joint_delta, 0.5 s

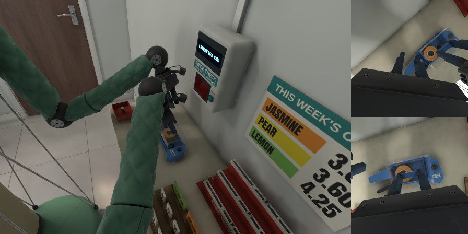R joints 40 25 -66 112 -152 93 61, 673 29 952, 37 5 -93, 14 -99 0, 39. L joints 11 0 -4 115 18 -104 147, 713 143 979, 32 -31 -90, -70 -71 0, 27. Torso joints 881. Camera 513 -459 1470, 25 70 -67, 96 -27 8

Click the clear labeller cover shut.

R498495497496495497502461 L504503505495503500497500
